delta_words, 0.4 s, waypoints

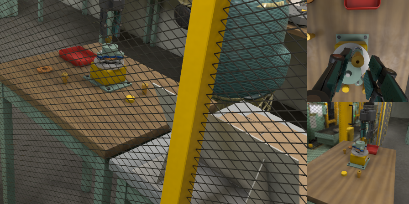R -100 537 1557, 0 100 -1, 88 0 47, 35. Camera 726, 5 46 89, 99 -12 0

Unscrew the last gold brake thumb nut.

R left 2 down 14 away 2 cw 2
